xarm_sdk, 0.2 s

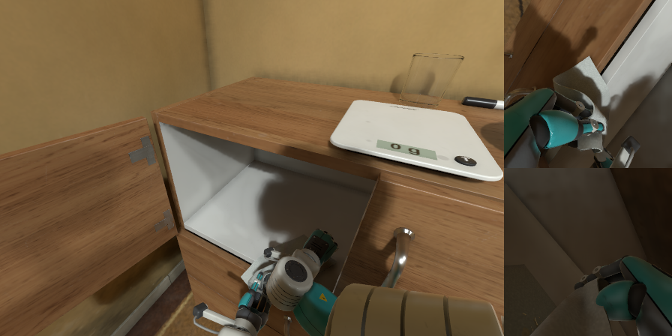R 175 -418 540, -12 -60 -79, -16 -77 62, 0, tips 9 31 80, 13 36 83, 2 36 82, -8 30 80, -18 32 72. L 255 -288 537, 8 -95 31, -11 30 95, 0, tips 10 -29 83, 14 -35 83, 3 -30 83, -8 -28 80, -18 -30 72. Head -60 33. Camera 153 -79 939, 42 -72 -55, -87 -50 0
right.set_servo_cartesian([175.3, -418.2, 539.6, 141.9, -0.3, -11.7])
right.set_gripper_position(0)
right.move_thumb(9.3, 31.3, 79.9)
right.move_index(13.4, 35.7, 82.7)
right.move_middle(2.3, 35.7, 82.4)
right.move_ring(-8.2, 30.2, 80.5)
right.move_little(-17.8, 31.9, 72.2)
left.set_servo_cartesian([255.3, -288.2, 536.8, 72.1, -4.8, 6.3])
left.set_gripper_position(0)
left.move_thumb(10.1, -29.0, 82.8)
left.move_index(14.3, -34.6, 83.3)
left.move_middle(2.9, -29.8, 83.4)
left.move_ring(-8.0, -27.9, 80.5)
left.move_little(-17.6, -29.9, 72.2)
head.move(-60.0, 33.0)

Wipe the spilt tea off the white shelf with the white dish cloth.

right.set_servo_cartesian([175.1, -418.4, 539.5, 141.9, -0.3, -11.7])
right.move_thumb(11.6, 42.0, 74.7)
right.move_index(13.1, 26.5, 78.4)
right.move_middle(3.2, 31.9, 80.7)
right.move_ring(-8.2, 30.6, 80.5)
right.move_little(-18.2, 32.4, 72.2)
left.set_servo_cartesian([255.3, -287.9, 536.6, 72.1, -4.8, 6.3])
left.move_thumb(12.2, -51.4, 72.4)
left.move_index(12.6, -21.2, 77.9)
left.move_middle(3.2, -23.0, 80.1)
left.move_ring(-8.0, -28.5, 80.4)
left.move_little(-17.8, -30.6, 72.1)
